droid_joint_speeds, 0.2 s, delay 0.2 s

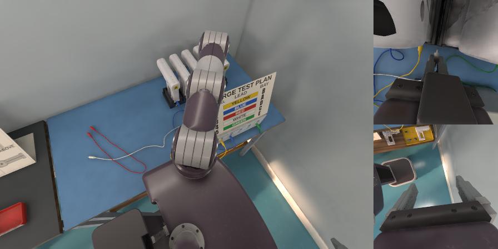R joints 15 -17 5 145 37 38 51, 303 -166 452, 32 29 -90, 95 -11 30, 94. L joints 51 73 5 89 83 -12 -46, 313 583 78, -1 33 -95, 100 -1 -1, 11. Torso joints 856. Base. Head 63 63. Camera -30 58 932, 21 40 -89, 89 -45 0

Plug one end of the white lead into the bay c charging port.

[0.01, 0.00, 0.00, 0.00, 0.00, 0.00, -0.01, 0.00, -0.18, 0.23, -0.02, -0.27, 0.02, -0.20, 0.13, 1.00, 0.000, 0.000, 0.000, 0.00, 0.00, 0.00]
